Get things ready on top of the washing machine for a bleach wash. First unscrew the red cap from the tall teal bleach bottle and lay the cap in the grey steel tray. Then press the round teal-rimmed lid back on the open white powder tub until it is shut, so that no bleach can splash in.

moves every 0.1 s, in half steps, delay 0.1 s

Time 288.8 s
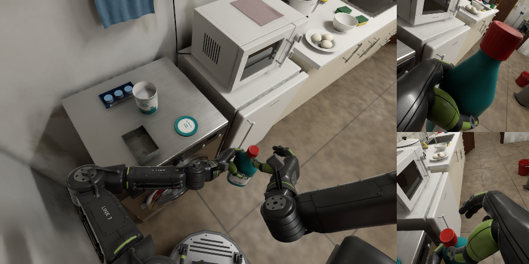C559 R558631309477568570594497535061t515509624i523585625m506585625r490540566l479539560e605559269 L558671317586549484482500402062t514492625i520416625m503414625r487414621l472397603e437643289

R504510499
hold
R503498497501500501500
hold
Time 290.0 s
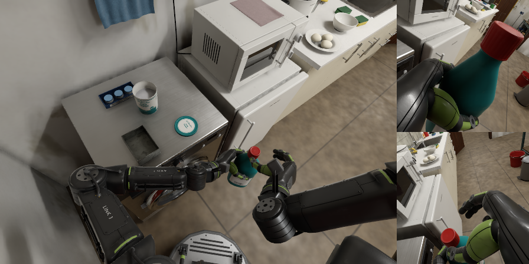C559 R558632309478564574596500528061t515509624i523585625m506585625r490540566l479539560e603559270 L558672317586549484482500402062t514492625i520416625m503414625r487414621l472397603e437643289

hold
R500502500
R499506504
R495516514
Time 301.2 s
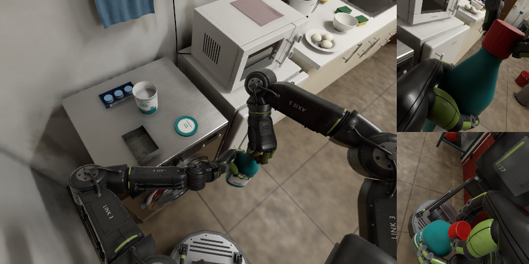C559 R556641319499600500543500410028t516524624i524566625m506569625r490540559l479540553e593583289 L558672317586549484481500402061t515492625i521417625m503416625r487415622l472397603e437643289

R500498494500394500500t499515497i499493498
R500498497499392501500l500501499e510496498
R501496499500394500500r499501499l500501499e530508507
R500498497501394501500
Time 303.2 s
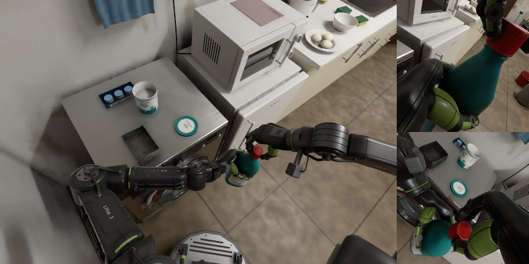C559 R555639317500600500423500564028t514524624i524566625m507569626r490543556l478542551e646595276 L558672317586549484481500402061t515492625i521417625m504416625r487415622l472397603e437643289

R500468497
R500464497
R501464499e497482494
R501470499t502514497m499491497
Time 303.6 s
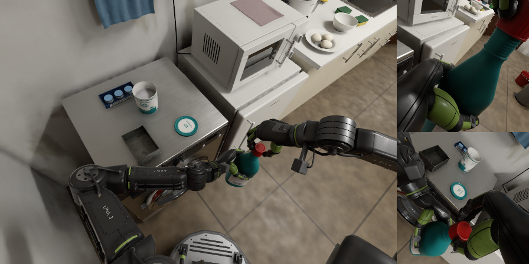C559 R555632317500600500423500564028t514524624i524565625m507569626r490543556l478542551e646592275 L558672317586549484481500402061t515492625i521417625m504416625r487415622l472397603e437643289

R500482497
R500490497
hold
hold
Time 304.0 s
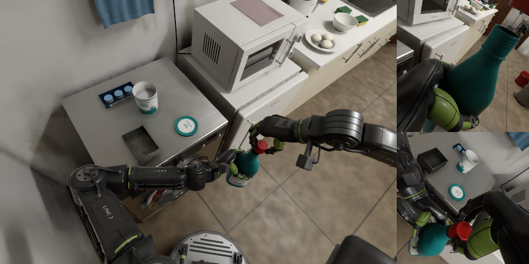C559 R555630317500600500423500564028t515524624i524565625m506569626r490543556l478542551e645591275 L558672317586549484481500402061t515492625i521417625m504416625r487415622l472397603e437643289

L492490503500498500500
L479486510500496500500
L461476521500494500500
L443468531500492500500
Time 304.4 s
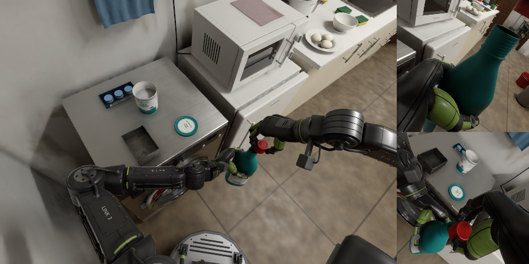C559 R555630317500600500423500564028t515524624i524565625m506569626r490543556l478542551e645591275 L555671319586549485483500401061t515492625i521417625m504416625r487415622l472397603e434641287

L426462542501488501500e457448467
L417458548501486501500e453442460
L413456550500484500500e457444456
L410458547500484500500e461452451
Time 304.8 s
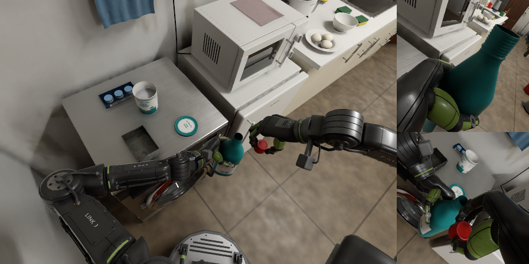C559 R555630317500600500423500564028t515524624i524565625m506569626r490543556l478542551e645591275 L539663329587549493492500400061t515492625i521417625m504416625r487415622l472397603e424629278

L409460545501482501500e467458451
L409462545501482501500e472464454
R503496497 L409462543500482500500e474468455
L407466541499480501500
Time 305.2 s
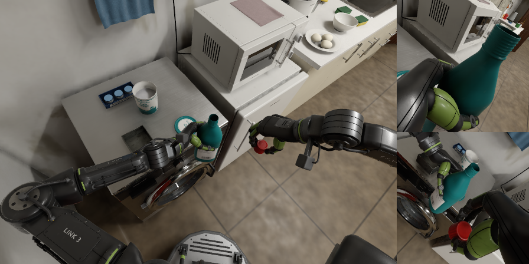C559 R555630317500600500423500564028t515524624i524565625m506569626r490543556l478542551e645591275 L519655340587549505506500400061t515492625i521417625m504416625r487415622l472397603e417621267

L405466538500480503500
R500498497 L403470537501480501500
R494502500501500501500 L403472537500478500500
R483508506 L403474534500476500500
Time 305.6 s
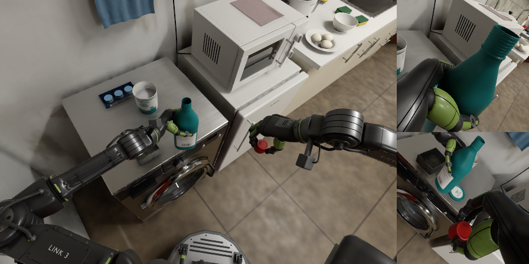C559 R555629317500600500423500564028t515524624i524565625m506569626r490543556l478542551e645591275 L497649350585549518521500402061t515492625i521417625m504416625r487415622l472397603e413620257

R465516516503502503500 L402476533501476501500
R445524525504502504500 L400478532501476501500
R428536534506502506500 L397482529500476500500
R420544537507502507500 L397482526500474500500t502461492r501506499
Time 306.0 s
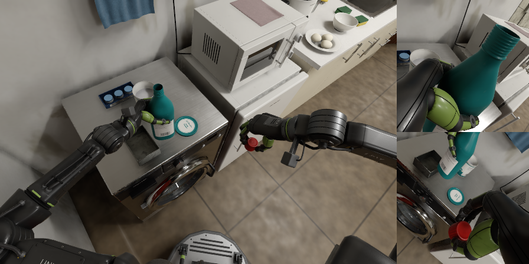C559 R545634322498600502424497565028t515524624i524565625m506569626r490543556l478542551e636593282 L476646358581549533538500407061t515492625i521417625m504416625r487415622l472397603e411620250

R417550537506502508500e427518544 L399484524499472501500
R419554538507504507500 L399486522500472503500
R420558537507504507500 L398490519501472501500
R421560535507504507500 L397494517500472500500
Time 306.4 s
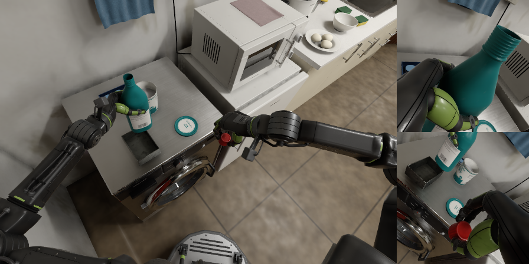C559 R524647332493600507426490566028t515524624i524565625m506569626r490543556l478542551e620598291 L449644365571549551558500419061t514492624i521417625m504416625r487415622l472397603e411620246

R424564535507504507500 L398496516500470500500
R427568535507502507500 L397496515501470501500
R428570534507502507500 L397500512501470501500
R430572532507502507500e425584517 L398502510501468501500
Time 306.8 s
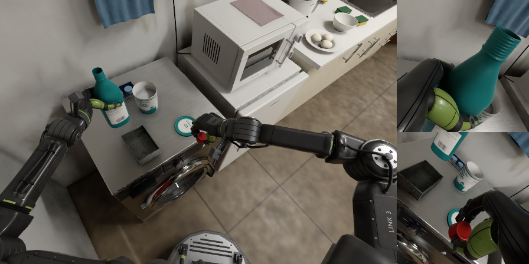C559 R510660340490599510427486567028t515524624i524565625m506569626r490543556l478542551e605608297 L429644369560549563572500431061t514492624i521417625m504416625r487415621l472397603e411620245

R431574531506504506500e427610510 L400504509500468503500t505461492i500520498e499498504
R437576531506504506500e426614498 L403506506499468501500e503502514
R447568526506502506500e431586491 L404510505500468500500
R455556521504502504500 L411516503501470501500
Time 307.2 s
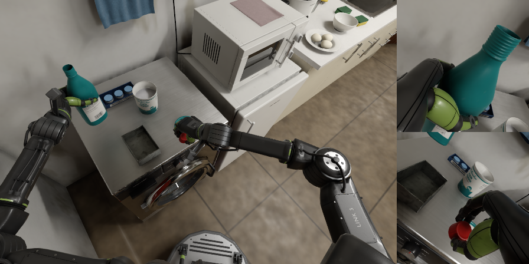C559 R494676347486598513429481568028t515524624i524565625m506569626r490543556l478542551e590629297 L406647372544549575586500450061t515492625i521417625m504416625r487415621l472397603e411621247

R471538513504502504500 L434532500501478501500
R483522506 L460552498500486500500
R494508503 L484560499
L499556496
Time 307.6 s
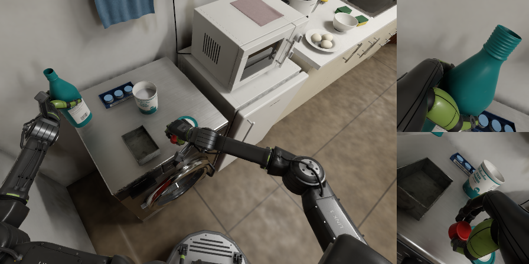C559 R488684350484598515430478568028t515524624i524565625m506569626r490543556l478542551e583633296 L392657374533548581593500462061t515492625i521417626m504416625r487415621l472397603e412621251

L504542496
R504496496 L503526494
L503514494e502500513
L503512494e503500511
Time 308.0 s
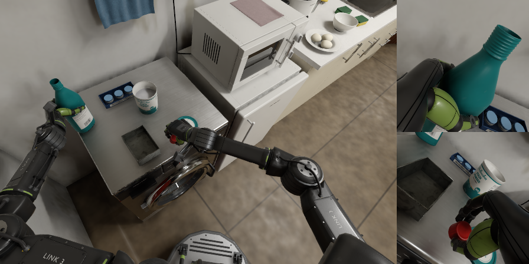C559 R488684350484597515430478568028t515524624i524565625m506569626r490543556l478542551e584633296 L392667374533549581593500462061t515492625i521417626m504416625r487415621l472397603e412622253

L504504496e502500510
Le500502506
hold
hold
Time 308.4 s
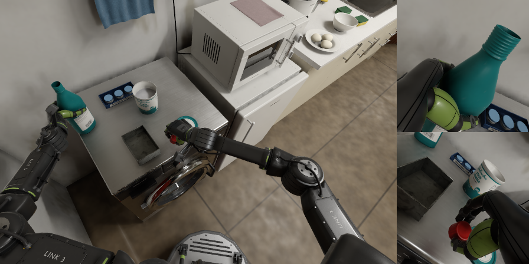C559 R488684350484597515430478568028t515524624i524565625m506569626r490543556l478542551e584633296 L392668374533548581593500463061t515492625i521417626m504416625r487415621l472397603e412622254

hold
hold
R503496497
L504494496
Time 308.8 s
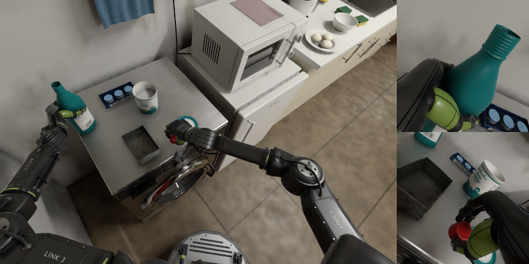C559 R488684350484597515430478568028t515524624i524565625m506569626r490543556l478542551e584633296 L392668374533548581593500463061t515492625i521417626m504416625r487415621l472397603e412622254

hold
R503496497
hold
hold
R503506497 L503496497t501480498i500510499m501506499r500503500
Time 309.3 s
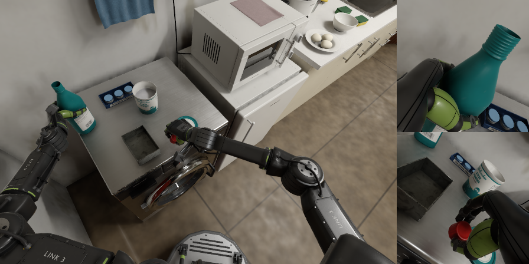C559 R488684351484597515430478568028t515524624i524565625m506569626r490543556l478542551e584633296 L392668374533549581593500463061t515492625i521417626m504416625r487415621l472397603e412622254

R503516497 Lt501500500i500501500m500501500r500501500
R503532497501502499500e487532490 Lt500502500i500498500m500498500r500498500l500498498
R501540499e483546486 Lt500503500i500496500m500496500r500495500l500496497
R501538499 Lt501509499i500489500m500489500r500489500l500490493
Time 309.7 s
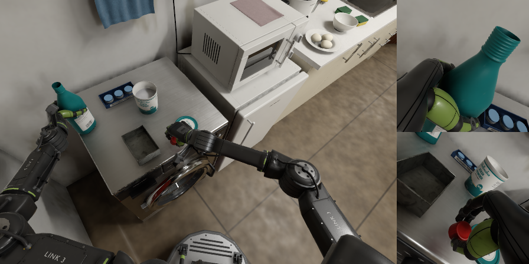C559 R488691351485598516431478569028t515524624i524565625m506569626r490543556l478542551e582639294 L392667374533548581593500463068t514496624i521414626m504413625r487412622l472394601e412622254

R501528499501500501500 L501500496t502517499i500482500m500479500r500479500l498481484
R501522499 Lt501522495i500476495m500479497r500479497
R503516497t500511498i499496499m500493498 Lt500514496i500484495m500485497r500485496
R503508497t500503499i500498499m500498499 Lt499507497r500494497l499496495
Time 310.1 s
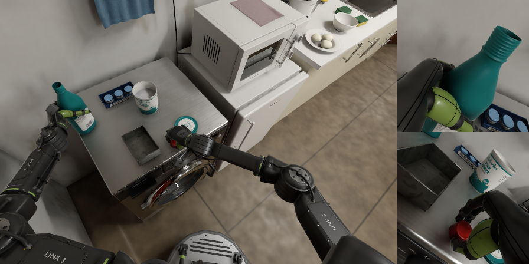C559 R488695351484597516431477568028t515524624i524566625m506569626r490543556l478542551e581642293 L392668374533549581593500463096t516518621i520393624m504391623r487390619l470378587e412622254

Rt500499500i500501500m500501500 Lt499501499l500500499
Rt500496500i500503500m500502500 Ll501502503
Rt500494500i500504500m500504500 Lt500499500l502505505
Rt500489500i500513500m500510499r500498504l500498504 Ll501506506
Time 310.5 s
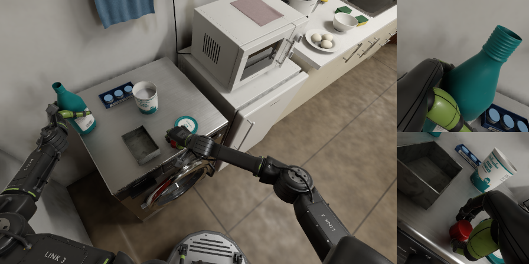C559 R488696351484597516431477568034t515522624i524569625m506572626r490543556l478542551e581642293 L392668374533549581593500463096t515518620i520393623m504389623r487388618l471380589e412622254

Rt501487500i500510500m500508499r500499503l500499503 Li501496498l501506506
Rt501487501m500504500r500498506l501498506 Ll500508507
Rt501490501r500499503l501500503
Rt500492501l500500503 Ll500504503
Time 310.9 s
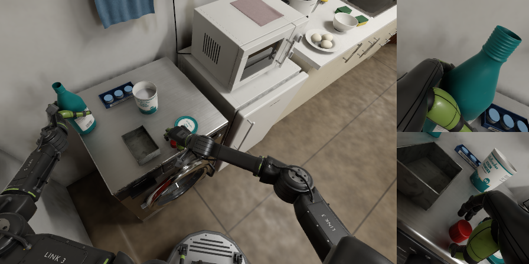C559 R488696351484597516431477568051t515513624i524579625m506580626r490541562l479540556e581642293 L392668373533549581593500463096t515518620i521393623m504389623r487388618l472389597e412622254

Rt500493500r500500502l500500502
hold
Rr500500502
Rr500500502l501500501
hold
Rr500500502 L501496496
R503492497t500496501r500499501 L497492489499500501500
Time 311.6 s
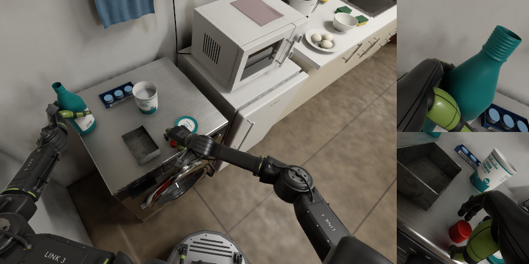C559 R488696351484597516431477569053t515511624i524579625m506579626r490541565l479540559e581642293 L392668373533549581593500463096t515518620i521393623m504389623r487388618l472390598e412622254

R503478497 L494488477497500503500
R503452497t500500501 L487480459494500503500
R507434496t500506500 L479474444490498504500
R525426491500504500500 L476464435486498506500
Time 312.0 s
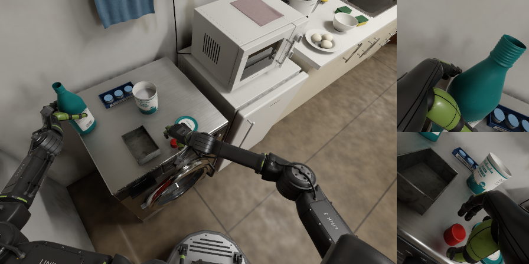C559 R488687351484597516431477569055t515509625i524579625m506579626r490540566l479540559e583638295 L389665366531553579593500463096t515518620i521393623m504389623r487388618l472390598e411621246

R548428482497508500500t500505499 L479456432479496507500t500496502i500506502m500506503r500505503l500506504e495500445
R576444476496512499500 L483446431472494509500t500488504i500513502m500512503r500511503l500510506e498502451
R593462470494514497500 L493440432466496512500t500488504i500513501m500512502r500511503l501510506e498504459
R600468468494516497500 L523446439465502516500t500490502i500510499m500512500r500511501
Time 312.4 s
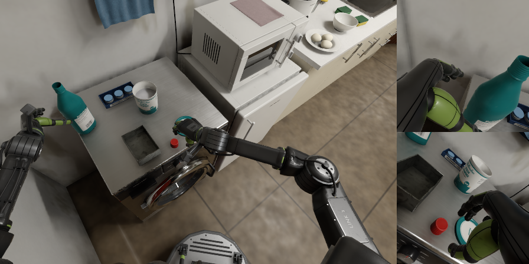C559 R502675346486598516436479574050t515514624i524579625m506579626r490540566l479540559e599631297 L384655351524569568594500467091t515508624i521406626m504399625r487398621l472399604e410621234

R601472467494516497500 L561464448465510519500i500508500m500512500r500513500l500503502
R601472467494516497500e583488489 L594484469472516517500i500505500m500511500r500512500l500502501
R601472464494516497500e583490483 L614500485476522516500t500491500m500505500r500505500l500503501
R601472464493514496500 L623512494480524514500t500496501m501500500r500503500l500509504
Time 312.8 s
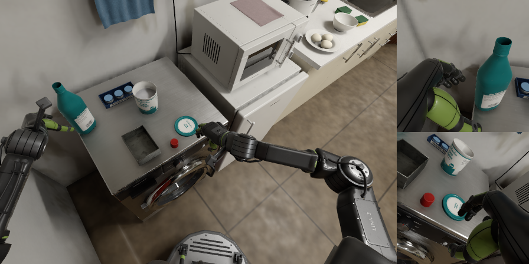C559 R524670339489598514446483582050t515514624i524579625m506579626r490540566l479540559e619628295 L402651343520584550590504457074t515502624i521413626m504412625r487411622l472403606e410621231

R601472464493514496500 L624518498480524514500t501484501i500507500m500503500
R601470464494516497500 L623520502480522514500t500497500i500500499m500502500
R600470463494516497500 L623524505482522513500t500500499i500499500
R600470463493516496500 L622528506482522513500t500504499i500498500m500501500
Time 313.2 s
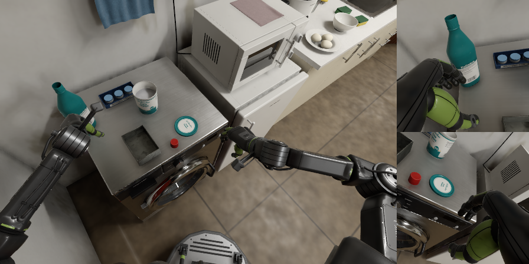C559 R546664332492599511455487588050t515514624i524579625m506579626r490540566l479540559e637624288 L428657342517592534581507442065t515494625i521415625m504413625r487412622l472411609e410620240

R600472463493514496500 L622532509482522513500t500489499i500506500m500504499
R600472463494514497500 L620536513485522513500t500498500i500499500m500499500
R598472461494516497500 L618538516483522512500m500499500e526502597
R600470460493516496500e536488468 L616540518482522513500e539500604
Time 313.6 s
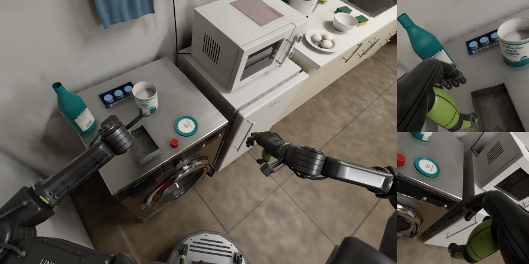C559 R567658324495600508466491593050t515514624i524579625m506579626r490540566l479540559e652620276 L454665345512597519570506428062t515491625i521415625m504414625r487412622l472411609e414620260

R600470460494514497500e564484428 L615544519483520512500e549500608
R601474459493514499500 L612546522485520513500
R601470459493514499500 L606544522486518512500
R598472459494514497500 L591542518487516510500
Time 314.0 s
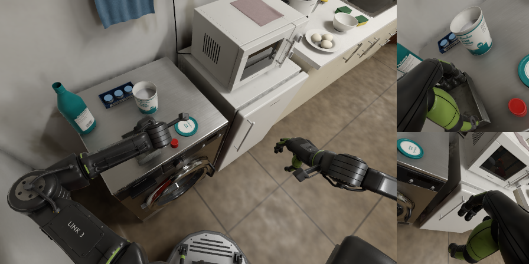C559 R588652316498600504476495597050t515514624i524579625m506579626r490540566l479540559e666617259 L477675349504600506558503419064t515493625i521413625m504414625r487412622l472411609e426621282

R595472459494514497500 L572534514490512507500
R583474463494514497500 L548520510493508504500
R567478470496512499500 L528512505496506501500
R545482479497506497500 L513504501
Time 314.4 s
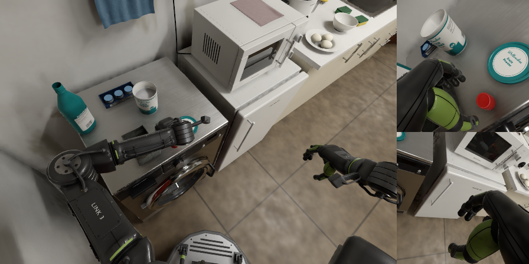C559 R607647309499600501486498599050t515514624i524579625m506579626r490540566l479540559e673616242 L488681352500600500552500415064t515493625i521413625m504414625r487412622l472411609e435624291

R527490487497504497500
R513494493
hold
L499498499
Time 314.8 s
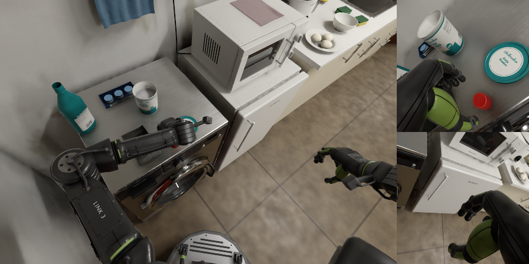C559 R610646307500600500488500599050t515514624i524579625m506579626r490540566l479540559e674616238 L489681352500600500552500414064t515493625i521413625m504414625r487412622l472411609e436624292

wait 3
R497500500 L499498499
L496498499
hold
hold
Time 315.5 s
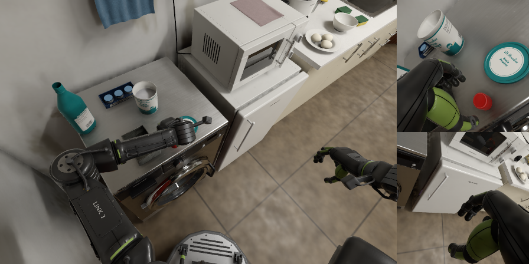C559 R610646307500600500488500599050t515514624i524579625m506579626r490540566l479540559e674616239 L488681352500600500552500414064t515493625i521413625m504414625r487412622l472411609e435624292

hold
L501508499
L504518501t500496500i500505500m500504500r500505500l500503500
L507534501i500503500m500501500l500504500
